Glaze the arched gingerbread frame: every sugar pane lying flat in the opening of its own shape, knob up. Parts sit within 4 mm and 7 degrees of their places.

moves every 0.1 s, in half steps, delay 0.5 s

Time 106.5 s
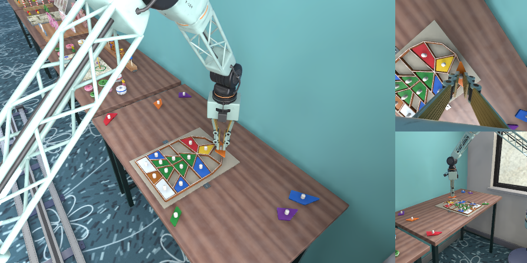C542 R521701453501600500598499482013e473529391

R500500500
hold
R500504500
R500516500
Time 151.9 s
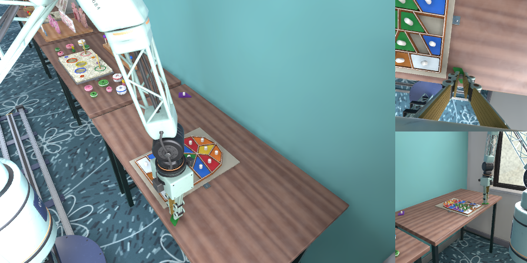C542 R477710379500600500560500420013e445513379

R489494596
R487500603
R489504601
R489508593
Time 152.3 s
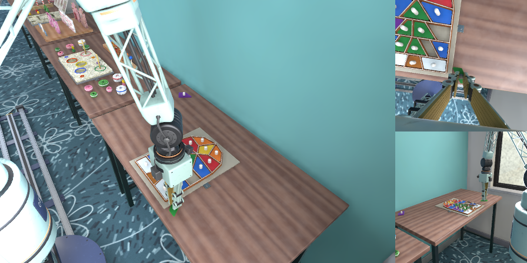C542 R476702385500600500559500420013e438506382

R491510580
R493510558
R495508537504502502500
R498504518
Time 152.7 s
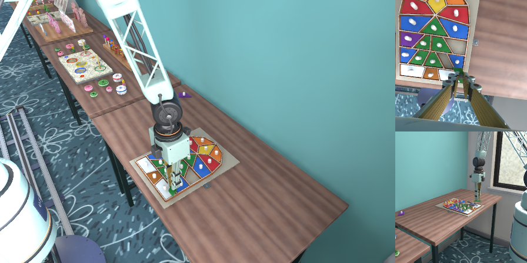C542 R474700405500600498559498419013e434505396

R500502506
hold
hold
R500516500
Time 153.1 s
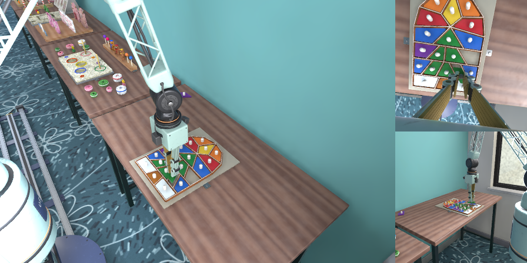C542 R473702420500600498559498419013e433507409

R501530501
R501536501500498500500
R500528500
R500520500
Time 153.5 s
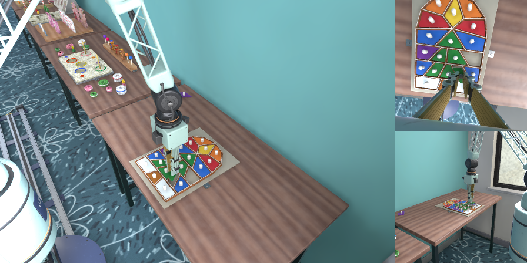C542 R473703421500600500558500419013e434507410

R500514500500500500516
R499506499
hold
R500500500
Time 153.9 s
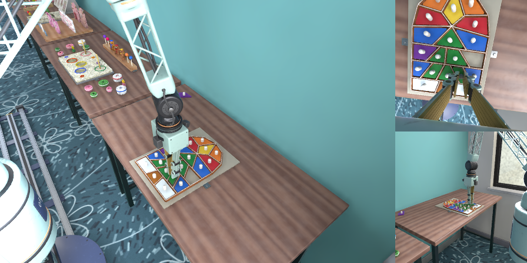C542 R473708422499600500559500419013e437511411

hold
hold
R500498500
R500486500
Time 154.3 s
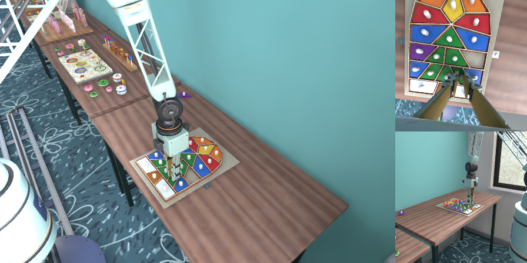C542 R473711421500600500559500419022e440513411

R499470501
R501462510
R503466524
R502476550500500500500
R500482572
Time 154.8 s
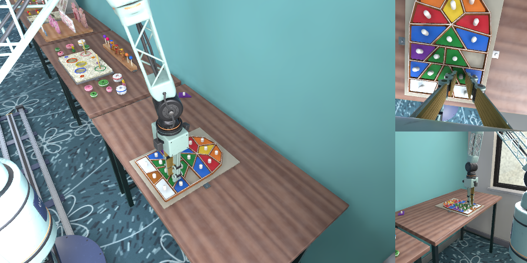C542 R473711422500600500559500419029e440513411

R502488595
R503494608
R505498616
R504500618
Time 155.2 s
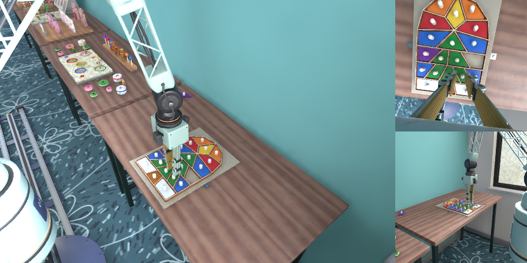C542 R473703425500600500559500419030e435509411

R501500615
R501502615
R504500615
R504502615
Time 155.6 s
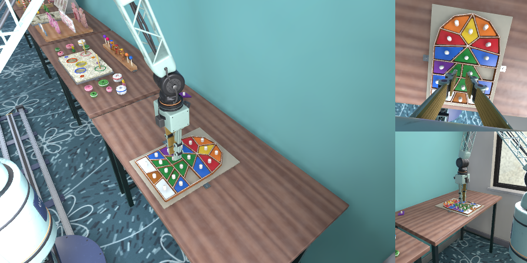C542 R474701445500600499559499419030e430509423

R504502615
R502502616
R502500616
R504502615
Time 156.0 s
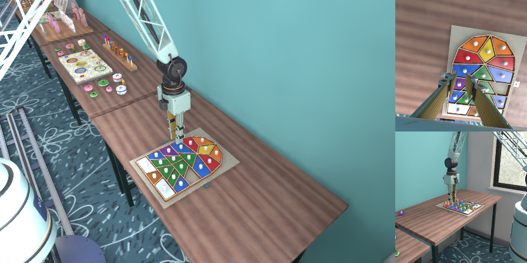C542 R474701469500600498559499419029e427513438

R504500615
R504502615
R504502615
R504502615
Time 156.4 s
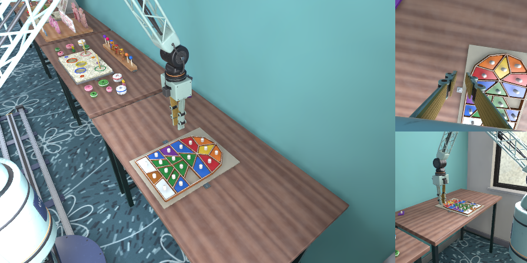C542 R475701493500600498559499419030e424518451

R504502615
R505502616
R505504616
R504506615504498499500
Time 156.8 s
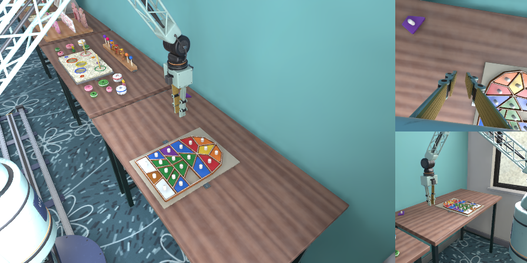C542 R476701517499600498559499419030e421526464

R504510615
R505514614
R504516604
R504518588
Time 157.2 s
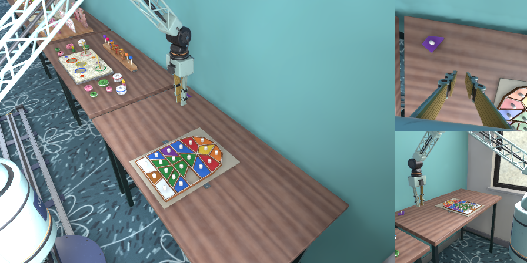C542 R477701541499600498559499419030e419536476

R504518564
R502516541
R503510519
R503504506
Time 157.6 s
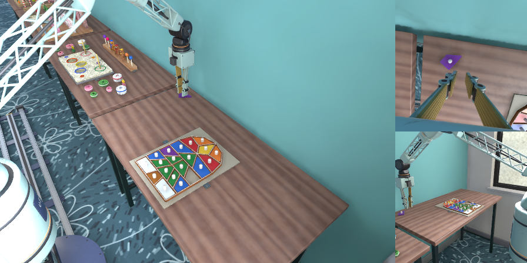C542 R478703564499600498559499420029e418550488

hold
hold
hold
R503516500
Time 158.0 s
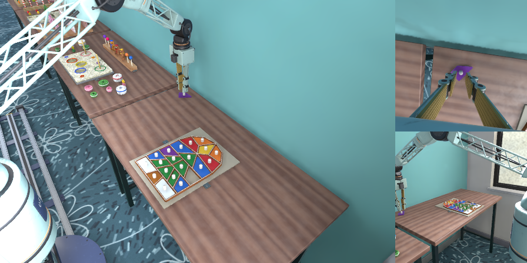C542 R478706577499600498559499420030e417562496

R504528502
R504534502
R501524499500500500482
R500512500
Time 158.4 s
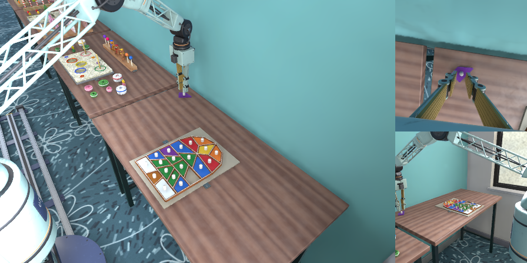C542 R478706577500600500559500420030e417562496

R500506500
hold
R500496500
R500482500
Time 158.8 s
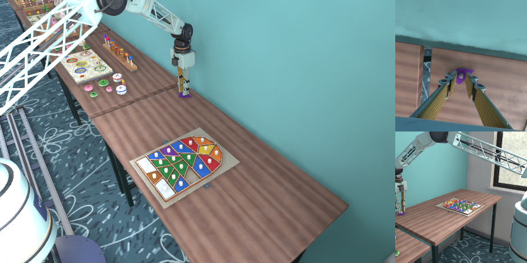C542 R479711577500600500559500420030e418565497

R500462497
R502448490500496500500
R503448476500492500500
R504454453500482500500
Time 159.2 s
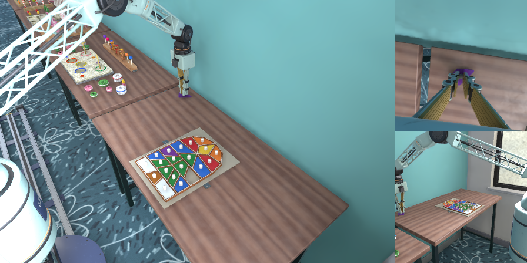C542 R479712577500600500559500420013e419566497

R505464428500472500500
R508476407499462501500
R510488391499456501500
R512496387499454501500
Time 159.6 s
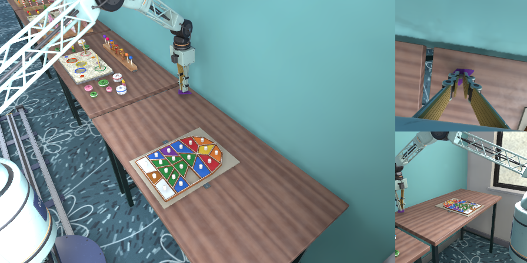C542 R479705576500600500561500421013e418561495

R509498384497454503500
R510498386496454501500
R512500385496454501500
R510498386496454501500
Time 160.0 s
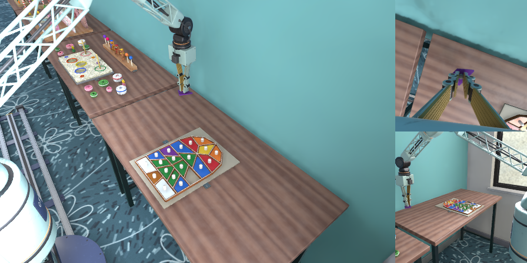C542 R480698560501600501577500436013e418547487

R510500386496454501500
R510500386496454501500
R510500386496454501500
R512500387496454501500
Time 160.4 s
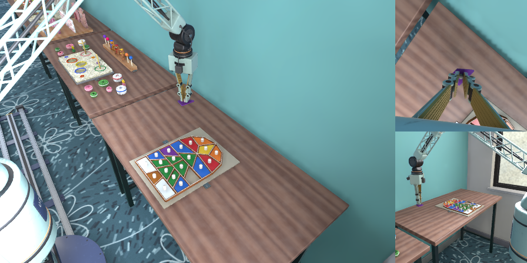C542 R482698536501600501594500465013e420535474

R510498386496454501500
R510500386497454500500
R510500386497454500500
R512500387496454501500
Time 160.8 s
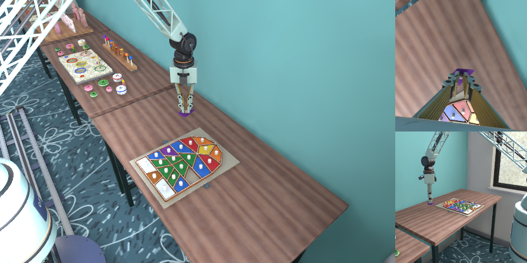C542 R484698512500600501600500498013e424526461

R512500387496454501500
R512500387496454501500
R510500386497454500500
R512500387497454500500
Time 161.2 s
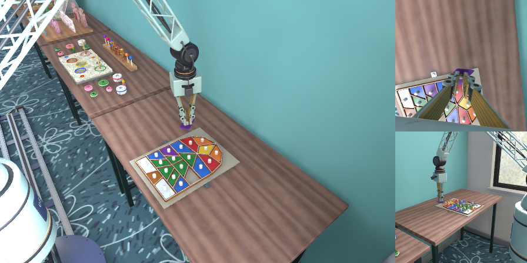C542 R486698488501600502595499531013e427519448

R509504387497454500500
R512508387496454501500
R510510389496454501500
R510514397497458500500
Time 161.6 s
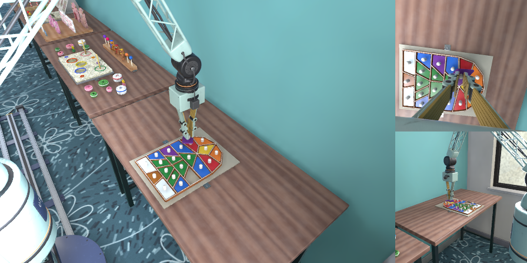C542 R488698465500600501579499561013e431515435

R509516411496464498500
R506516435496474498500
R505514461497482500500
R502508482
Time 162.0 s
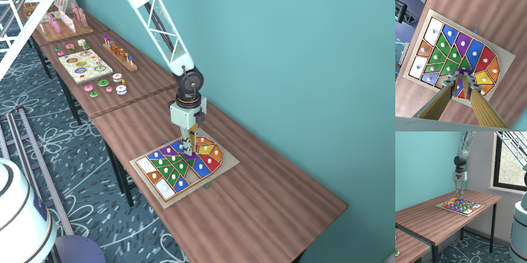C542 R490699441500600501554499584013e435512420

hold
R500500500
R500500500497500500500
hold
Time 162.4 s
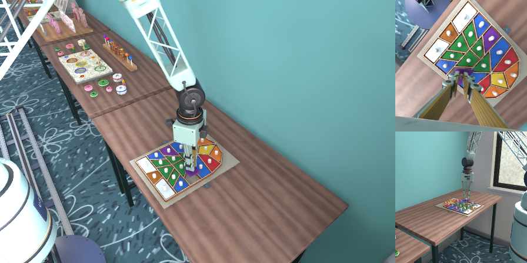C542 R491702425500600501533499594013e439512409

hold
R500516500
R500530500
R500536500
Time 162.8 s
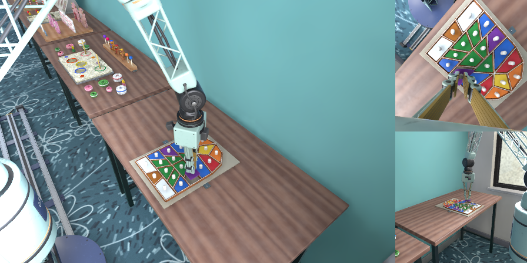C542 R491703423500600501531500595013e440513408

R500528500
R501520501
R500516500500500500516
R500506500
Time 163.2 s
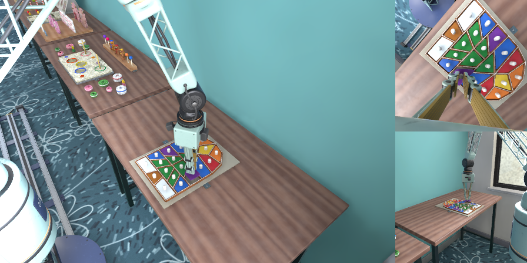C542 R491705423500600500531500595013e440513409

hold
hold
R500498500
R500484500
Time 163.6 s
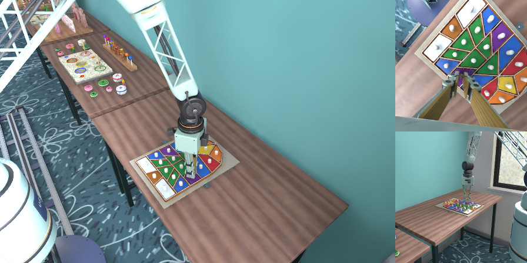C542 R491710423499600500531500595013e444518410

R500462500
R500432500
R500410500
R500394500500500500500
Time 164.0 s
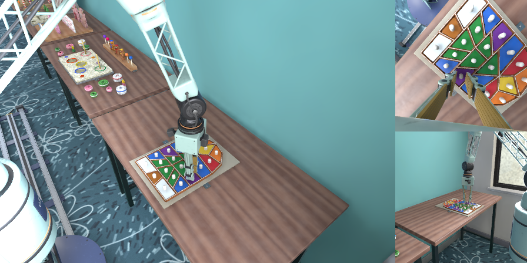C542 R491711423499600500531500595029e445519410

R500390500
R500402500
R500420500
R501446501
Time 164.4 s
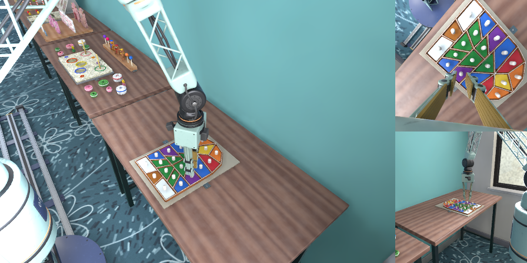C542 R491703423500600500531500595030e440513409

R500466500
R500486500
hold
hold
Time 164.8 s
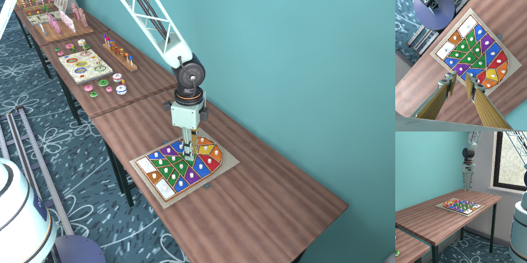C542 R491679423501600500531500595029e426500405

hold
hold
hold
hold
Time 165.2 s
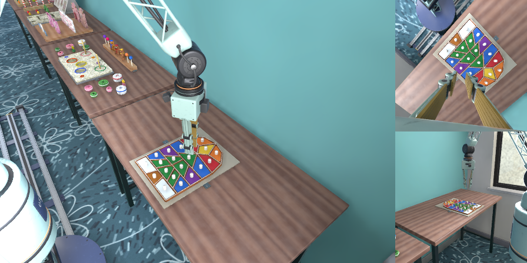C542 R491673423500600500531500595029e421495403

hold
hold
hold
hold
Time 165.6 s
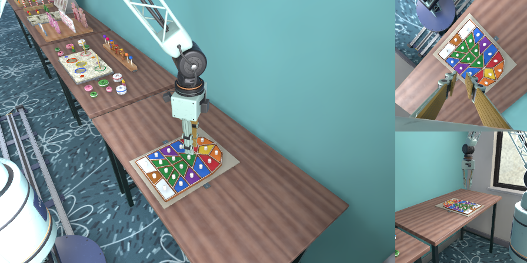C542 R491673423500600500531500595029e421496403

hold
hold
hold
hold
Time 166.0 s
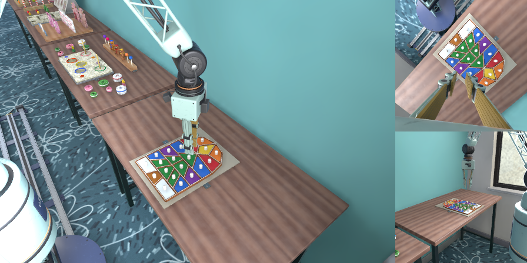C542 R491673423500600500531500595029e421496403

done
